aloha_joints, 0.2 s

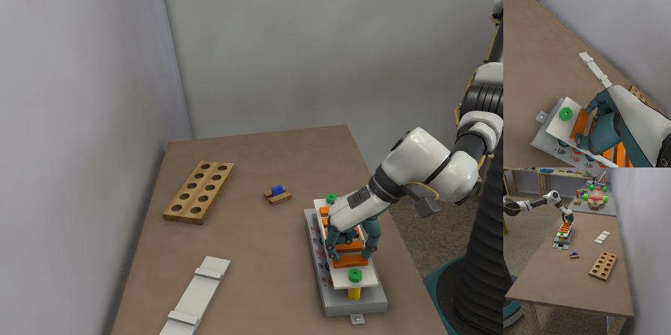R joints 47 -3 52 -32 -74 54, 653 -275 104, 1 0 -100, 64 -77 1, 25, tips 15 18 124, 15 73 125, 6 43 74, -10 40 66, -22 39 59. Torso joints 376. Base. Camera 1154 -40 667, -62 -56 -55, -62 78 -10
[0.814, -0.057, 0.910, -0.555, -1.297, 0.949, 0.26, 0.015, 0.018, 0.124, 0.015, 0.073, 0.125, 0.006, 0.043, 0.074, -0.010, 0.040, 0.066, -0.022, 0.039, 0.059, 0.376, 0.000, 0.000, 0.000]

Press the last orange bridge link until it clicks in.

[0.802, -0.056, 0.883, -0.556, -1.275, 0.961, 0.28, 0.015, 0.018, 0.124, 0.015, 0.079, 0.126, 0.006, 0.043, 0.074, -0.010, 0.040, 0.066, -0.021, 0.039, 0.059, 0.375, 0.000, 0.000, 0.000]
